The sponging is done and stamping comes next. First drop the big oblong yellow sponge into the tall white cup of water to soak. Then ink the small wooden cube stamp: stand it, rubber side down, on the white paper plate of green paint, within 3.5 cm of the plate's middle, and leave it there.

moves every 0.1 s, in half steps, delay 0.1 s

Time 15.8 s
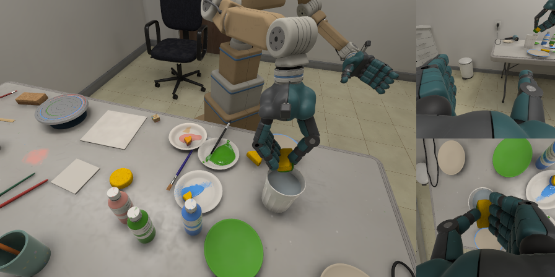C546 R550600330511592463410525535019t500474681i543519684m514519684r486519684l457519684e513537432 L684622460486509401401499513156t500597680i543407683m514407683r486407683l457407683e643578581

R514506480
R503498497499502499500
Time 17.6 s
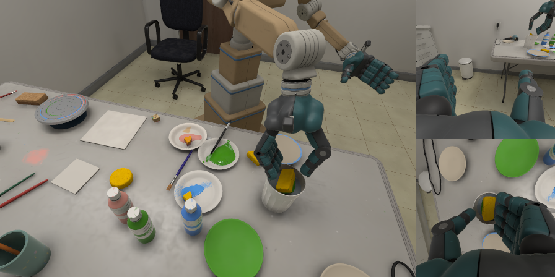C546 R552603327511592462412527539046t500462681i543535684m514535684r486535684l457535684e518531430 L684622460486509401401499514156t500597680i543407683m514407683r486407683l457407683e643578581

hold
hold
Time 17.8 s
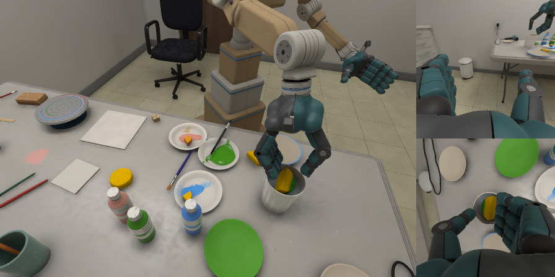C546 R552603327511592462412527539046t500462681i543535684m514535684r486535684l457535684e518531430 L684622460486509401401499514156t500597680i543407683m514407683r486407683l457407683e643578581

R486476517499504499500
R472460528500508497500
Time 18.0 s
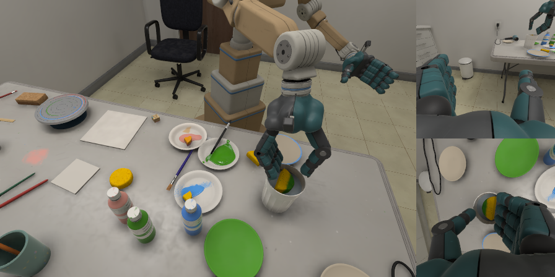C546 R552601328511592462413527540046t500462681i543535684m514535684r486535684l457535684e516534431 L684622460486509401401499514156t500597680i543407683m514407683r486407683l457407683e643578581

R449468545501518496500
R433480558504526493500
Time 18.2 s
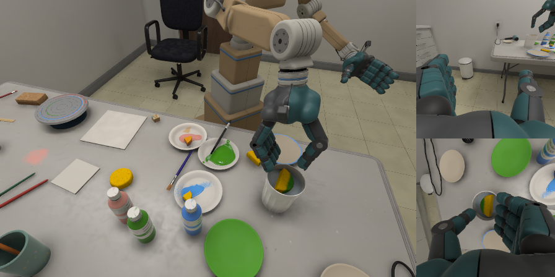C546 R547597332510592461415528545046t500462681i543535684m514535684r486535684l457535684e509542435 L684622460486509401401499514156t500597680i543407683m514407683r486407683l457407683e643578581

R419496569507532490500
R410502572506538489500
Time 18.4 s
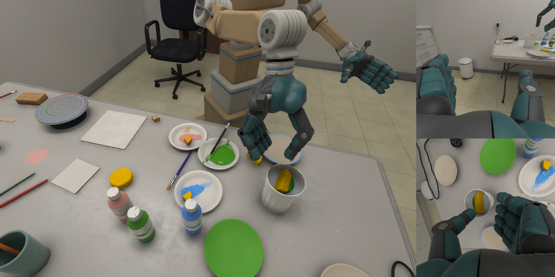C546 R539597339509592462422530555046t500462681i543535684m514535684r486535684l457535684e499550439 L684622460486509401401499514156t500597680i543407683m514407683r486407683l457407683e643578581

R408510577507542487500
R406512579507544487500
